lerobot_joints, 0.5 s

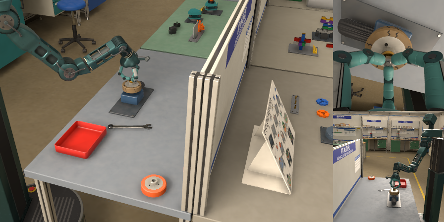R joints -26 33 82 22 -78 147, 546 270 128, 5 3 -100, -49 -87 -5, 13, tips 0 -15 135, 12 7 136, -12 7 136. Torso joints 762. Base. Camera 715 -1416 1059, 1 83 -55, 100 0 2
{"j1.pos": -25.8, "j2.pos": 32.5, "j3.pos": 82.1, "j4.pos": 22.1, "j5.pos": -77.6, "j6.pos": 146.8, "grip.pos": 9, "thumb_x.pos": 0.0, "thumb_y.pos": -15.4, "thumb_z.pos": 135.3, "index_x.pos": 12.4, "index_y.pos": 7.2, "index_z.pos": 136.3, "middle_x.pos": -12.4, "middle_y.pos": 7.2, "middle_z.pos": 136.2, "t1.pos": 762.4, "forward.pos": 0.0, "left.pos": 0.0, "turn_left.pos": 0.0}

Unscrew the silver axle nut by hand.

{"j1.pos": -22.6, "j2.pos": 46.9, "j3.pos": 55.0, "j4.pos": 40.7, "j5.pos": -104.8, "j6.pos": 85.5, "grip.pos": 0, "thumb_x.pos": 0.0, "thumb_y.pos": -10.4, "thumb_z.pos": 132.3, "index_x.pos": 4.4, "index_y.pos": 2.2, "index_z.pos": 130.3, "middle_x.pos": -4.4, "middle_y.pos": 2.2, "middle_z.pos": 130.2, "t1.pos": 762.4, "forward.pos": 0.1, "left.pos": 0.0, "turn_left.pos": 0.0}
